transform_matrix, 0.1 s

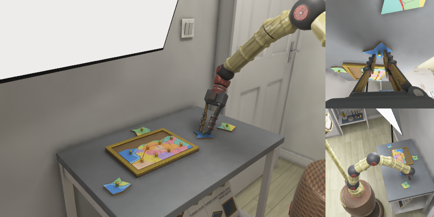R 601 -45 39, 6 54 -84, -100 10 0, 23. Base. Camera 188 941 529, 51 -78 -35, -84 -55 1
matrix: -0.082 -0.995 0.055 0.601 -0.834 0.099 0.543 -0.045 -0.546 -0.002 -0.838 0.039; gripper: 0.023
base: 0.000 0.000 0.000

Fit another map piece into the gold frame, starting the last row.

matrix: -0.081 -0.995 0.056 0.601 -0.834 0.099 0.543 -0.045 -0.546 -0.003 -0.838 0.039; gripper: 0.007
